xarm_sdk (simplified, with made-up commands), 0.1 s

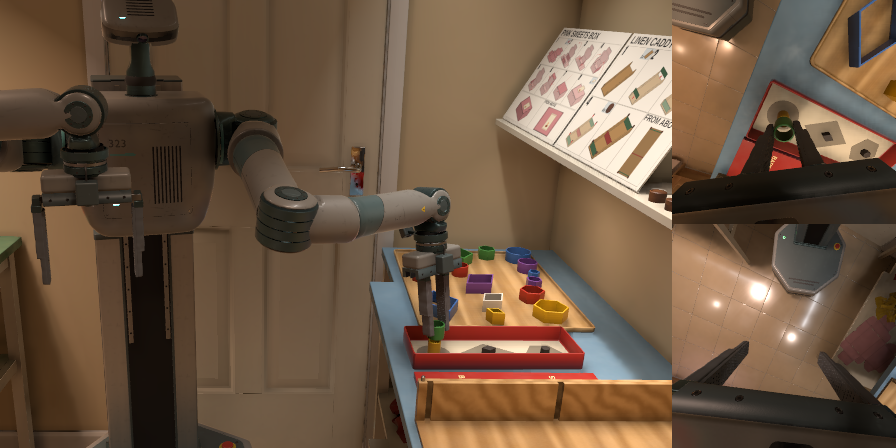R 510 -115 274, 0 0 -100, 0 100 0, 128. L 446 548 65, 17 6 -98, -35 94 0, 35. Base. Camera 1619 -95 694, -90 32 -30, 32 95 4
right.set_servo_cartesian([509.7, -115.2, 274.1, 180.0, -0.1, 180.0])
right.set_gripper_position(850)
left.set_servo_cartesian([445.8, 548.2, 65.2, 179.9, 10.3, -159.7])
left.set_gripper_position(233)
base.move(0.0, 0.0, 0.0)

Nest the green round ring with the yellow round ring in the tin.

right.set_servo_cartesian([509.6, -115.2, 274.1, 180.0, -0.1, 180.0])
left.set_servo_cartesian([444.6, 548.7, 60.3, 179.9, 10.4, -159.7])
left.set_gripper_position(180)
